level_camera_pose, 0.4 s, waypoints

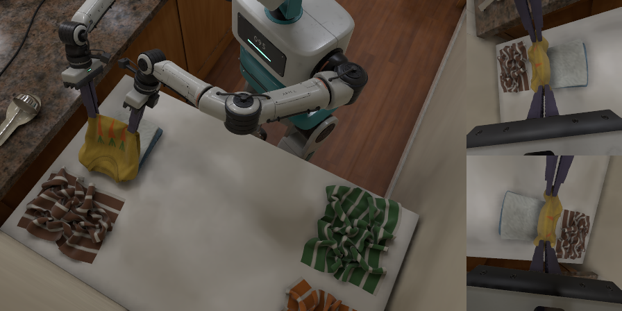R -446 1137 705, 1 90 -43, -35 -41 -84, 5. L -315 1139 652, -37 89 -27, 35 40 85, 5. Base. Camera 2121, 0 90 44, 100 0 0
R389784426501590457465459416005 L421785413463589473535540585005 B500500500

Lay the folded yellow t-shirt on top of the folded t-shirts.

R395802441504593464464468412000 L428802428463591482536532588000
